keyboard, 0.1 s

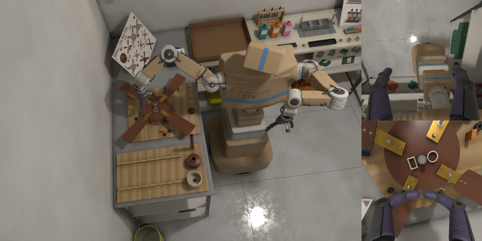R -337 1632 974, 0 100 -1, -23 -1 -97, 6, tips 0 -13 130, 0 10 130. L 483 1602 749, 0 100 0, -99 0 -11, 126, tips 0 75 146, 0 -74 147. Base. Camera 1754, -6 89 45, 100 7 0

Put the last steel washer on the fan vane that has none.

R> f3 w6 q1 x6
